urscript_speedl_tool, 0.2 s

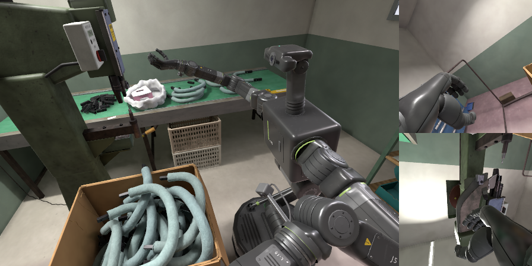R -270 226 1122, -64 -74 23, -63 32 -71, 47, tips 15 16 124, 21 77 125, 4 78 125, -12 78 122, -28 81 109. L 12 414 93, -49 82 -29, 70 57 42, 47, tips 15 -16 124, 21 -78 125, 4 -78 125, -12 -78 122, -27 -81 109. Base. Camera 1494, -4 57 82, 100 7 0

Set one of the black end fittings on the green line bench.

speedl(in_tool([0.258, -0.075, -0.047, 0.67, 1.61, 1.38]), a=5) # right
rq_move(132) # right
set_thumb([0.000, 0.000, 0.000]) # right
set_index([0.000, 0.000, 0.000]) # right
set_middle([0.000, 0.000, 0.000]) # right
set_ring([0.000, 0.000, 0.000]) # right
set_little([0.000, 0.000, 0.000]) # right
speedl(in_tool([0.000, 0.000, 0.000, 0.00, 0.00, 0.00]), a=5) # left
rq_move(132) # left
set_thumb([0.000, 0.000, 0.000]) # left
set_index([0.000, 0.000, 0.000]) # left
set_middle([0.000, 0.000, 0.000]) # left
set_ring([0.000, 0.000, 0.000]) # left
set_little([0.000, 0.000, 0.000]) # left
set_base([0.000, 0.000, 0.00])
